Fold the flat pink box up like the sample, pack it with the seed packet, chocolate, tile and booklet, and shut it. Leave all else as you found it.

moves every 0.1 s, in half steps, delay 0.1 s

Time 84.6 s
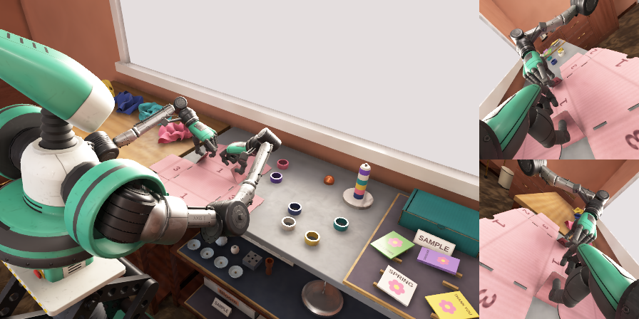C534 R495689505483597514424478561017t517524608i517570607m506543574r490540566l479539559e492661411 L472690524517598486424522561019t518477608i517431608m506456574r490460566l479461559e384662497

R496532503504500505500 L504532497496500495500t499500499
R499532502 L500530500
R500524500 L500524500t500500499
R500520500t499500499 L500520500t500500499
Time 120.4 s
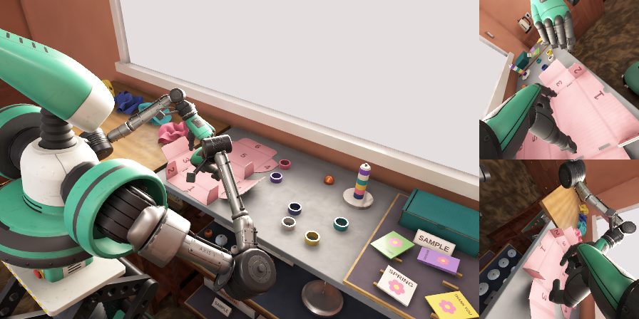C534 R479667468528591532425500566017t517524607i517569608m506544574r490540566l479539559e505660367 L468675510504600505425500566072t515512623i515394624m507456574r490459566l478461559e378660501

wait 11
Rt500500501i499501502
Rt501494508i498508510
Rt502482516i497522517
Rt500474516i499529514
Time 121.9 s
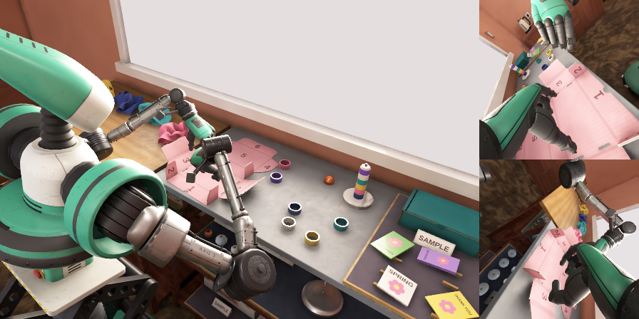C534 R478667467528591531425500566029t518518615i515579619m506544574r490540566l479539559e505660367 L468675510504600505425500566072t515512623i515394624m507456574r490459566l478461559e378660501

Rt500472509i500523506
Rt497480501i501511500
Ri501506498
hold
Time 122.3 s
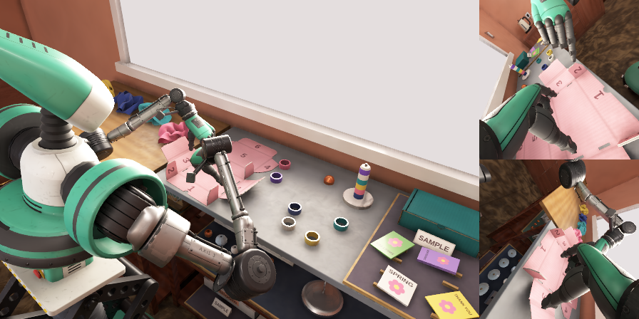C534 R478667467528591532425500566069t516489624i515603625m506544574r490540566l479539559e505660367 L468675510504600505425500566072t515512623i515394624m507456574r490459566l478461559e378660501

Ri500503499
hold
hold
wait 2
R499508497512500491500t500501500i500495501 L506532497
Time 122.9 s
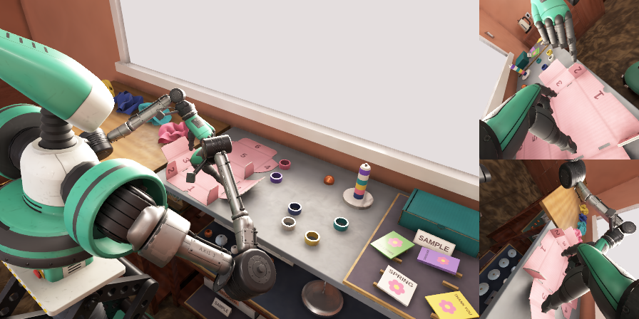C534 R478667467528591531425500566071t515488623i515606624m506544574r490540566l479539559e505660367 L468675510504600505425500566072t515512623i515394624m507456574r490459566l478461559e378660501

R497516496522500480500t500506501i500487502 L512564491
R494522494528500474500t500511501i500483501 L515584485
R493520496527502476500t500515501i500486501 L514576487
R495520497517500486500t499513500i500488500 L508558493
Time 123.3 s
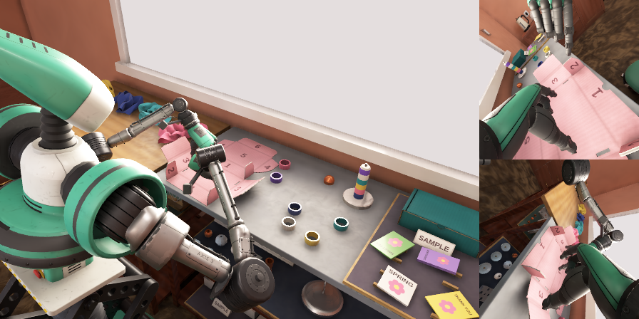C534 R478670467539581544425500566056t516496624i515591625m506544574r490540566l479539559e503661357 L471688508504600505425500566072t515512623i515394624m507456574r490459566l478461559e378665498

R498518499506500494500t499512500i500487500 L502536497
R499518502t500513500i500489500 L500524500
R500520500500500500500t500512500i500488500 L500524500
R498520499t500511500i500495500 L500524500
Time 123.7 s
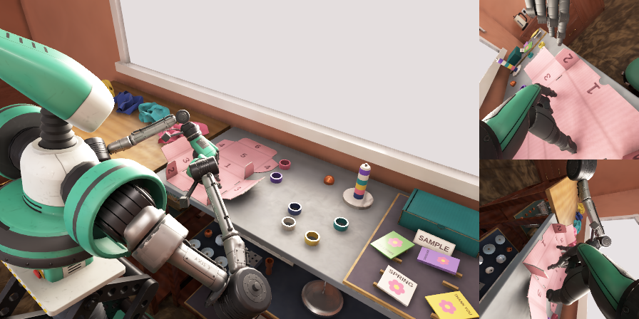C534 R478674467543576548426500567033t515512624i515576625m506544574r490540566l479539559e501662355 L471696507504600505425500566073t515513623i515394624m507456574r490459566l478461559e377667496

R500518500t500509500i500495500 L497528501
R501514503t500501500i500496500 L498528503t500497501
Rt501507499i501487498m500500498r500500498l500500498 Li501500500
R503502504t500502500i500499500m500500501r499500500l501500500 Lt501496501
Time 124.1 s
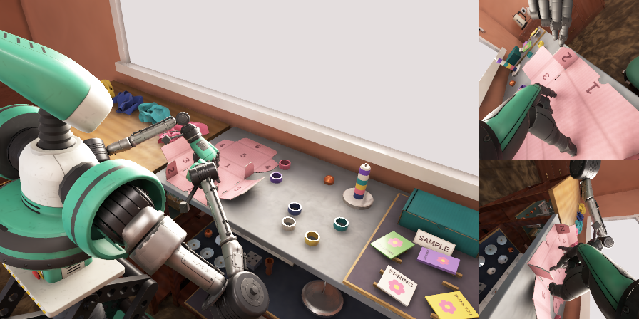C534 R478677467543576548425500567021t515521624i515570626m506544574r490540566l479539559e501662353 L472696507505600507425499566075t515515622i514394624m507456574r490459566l478461559e378667496

Rt500506499i500495499m501500500r500500499 Lt501495501
Rt500500501i499505501m500500501r500500501l500500501 Lt501495502
Lt501494502
R503500506t500499500 Lt501493503i502501501
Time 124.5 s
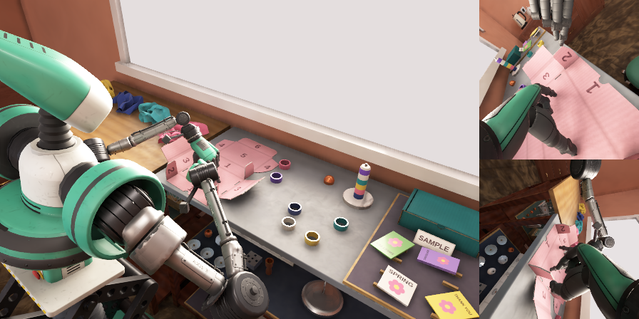C534 R478677467543576548425500567015t515525624i515567625m507543574r490540566l479539559e501662353 L472696507504600507425499566075t515515622i515394623m507456574r490459566l478461559e378667496

R504500509
Lt501493502
Lt500493502
Lt500492502i501502500
